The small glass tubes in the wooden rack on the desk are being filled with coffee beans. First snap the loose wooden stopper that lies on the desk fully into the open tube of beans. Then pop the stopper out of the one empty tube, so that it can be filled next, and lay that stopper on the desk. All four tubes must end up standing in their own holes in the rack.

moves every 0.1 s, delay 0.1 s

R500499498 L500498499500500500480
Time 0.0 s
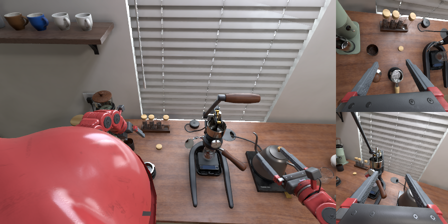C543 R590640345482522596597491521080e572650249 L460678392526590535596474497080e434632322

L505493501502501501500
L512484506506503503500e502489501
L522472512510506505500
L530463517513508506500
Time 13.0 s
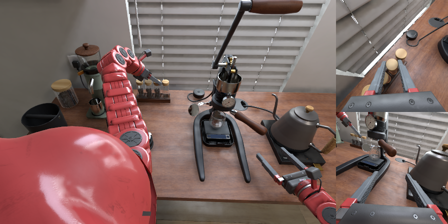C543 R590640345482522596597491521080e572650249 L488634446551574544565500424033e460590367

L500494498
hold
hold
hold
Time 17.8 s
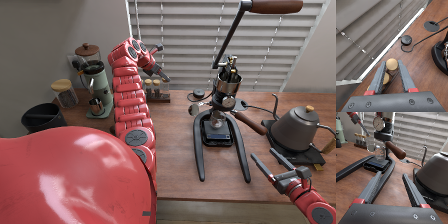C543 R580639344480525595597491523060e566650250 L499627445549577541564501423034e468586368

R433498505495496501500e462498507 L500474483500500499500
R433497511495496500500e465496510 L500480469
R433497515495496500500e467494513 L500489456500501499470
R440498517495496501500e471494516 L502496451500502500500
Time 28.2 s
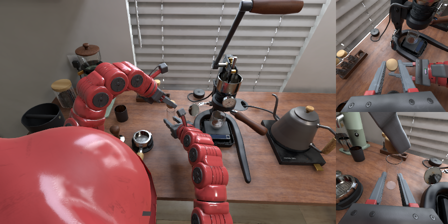C543 R502645391465542584592501538033e527632287 L504620389552576538559500419033e441599337

hold
hold
hold
L496497512
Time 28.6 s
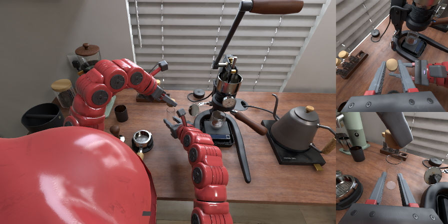C543 R502645391465542584592501538033e527632287 L504619389552576538559500419033e441598337

L491497526
L486500542
L483508550
L484525547
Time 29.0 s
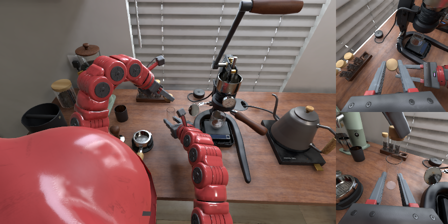C543 R502645391465542584592501538033e527632287 L502619398553576537559499419033e444598341

L486541538
L490555525
L494561514
L496563507
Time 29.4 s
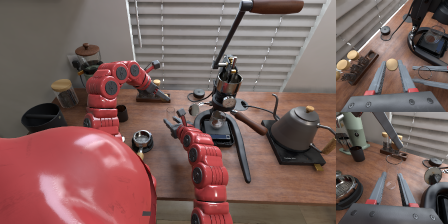C543 R502645391465542584592501538033e527632286 L498632411552576538559500419033e449605346

L497559503
L498550501
L499538499
L500528498500500501500
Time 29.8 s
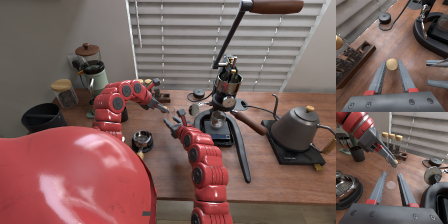C543 R502645391465542584592501538033e527632286 L497652413552576538559500419033e450617342

L499520498
L500511499
hold
L500500499
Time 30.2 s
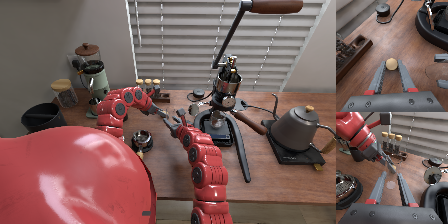C543 R502645391465542584592501538033e527632287 L497659413552577538559500419033e451622341

hold
hold
L500499499500500500515
hold
hold
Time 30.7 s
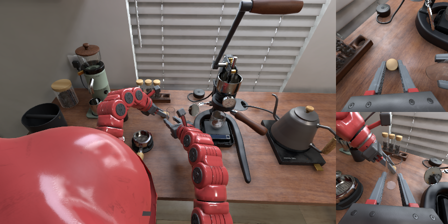C543 R502645391465542584592501538033e527632287 L497659413552577538559500419036e451622341

hold
L500491498
Re501499501 L500479498500501501500e500491507
L500464497499501501500
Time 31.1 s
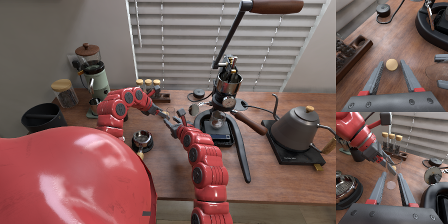C543 R502645391465542584592501538033e527632287 L497658412552577538559500419048e451622341

L501451494499502502500
L503445489498502502500
L504441486498502502500
L506441481498502502500
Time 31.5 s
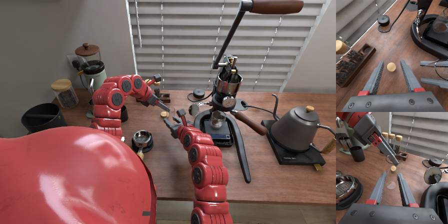C543 R502645391465542584592501538033e527632286 L497643410551578536558501418048e450614344

L508443475498502502500
L511451467498503502500
L514465458498503502500
L515481455498503502500
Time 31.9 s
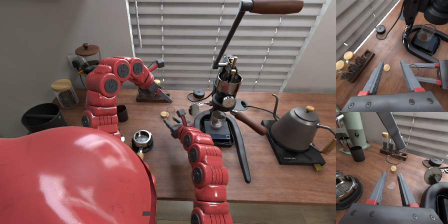C543 R502645391465542584592501538033e527632286 L500625402549580534556501417048e449601345

L513492459498502502500
L510499469
hold
L503500491
